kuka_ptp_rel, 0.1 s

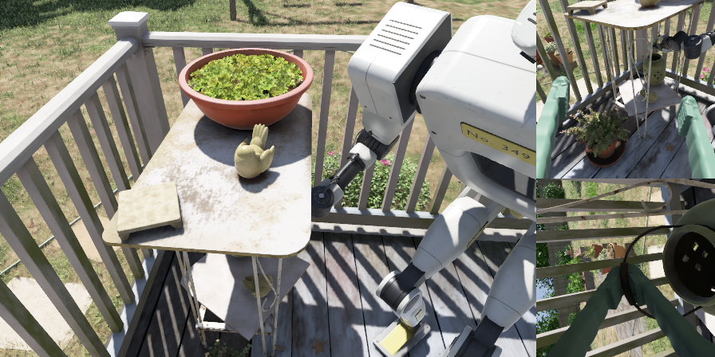R joints 6 18 3 105 62 -33 -75, 323 -692 532, 31 -86 -40, -33 30 -90, 0. L joints 80 58 -49 115 -40 30 -142, 516 121 817, -2 -97 -24, -97 8 -24, 124. Torso joints 217. Camera 819 101 1386, -48 -59 -64, -77 64 -2

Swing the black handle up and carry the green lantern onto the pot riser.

R: PTP_REL {A1 -1.84, A2 -0.16, A3 0.11, A4 2.84, A5 0.24, A6 -0.04, A7 0.11}
L: PTP_REL {A1 -0.01, A2 0.02, A3 0.01, A4 0.07, A5 0.02, A6 -0.04, A7 0.02}
